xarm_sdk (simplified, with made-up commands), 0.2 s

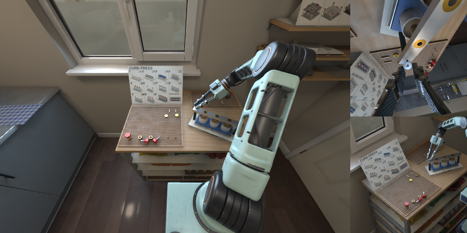R 546 -8 1043, -12 70 -71, -99 -16 0, 21. Base. Camera -2 135 1561, 65 0 -76, 1 -100 0
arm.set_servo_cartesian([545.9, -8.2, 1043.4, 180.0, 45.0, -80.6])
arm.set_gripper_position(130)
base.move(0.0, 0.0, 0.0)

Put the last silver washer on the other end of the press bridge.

arm.set_servo_cartesian([545.9, -8.2, 1038.4, 179.9, 45.0, -80.6])
arm.set_gripper_position(122)
base.move(-0.1, 0.0, 0.0)
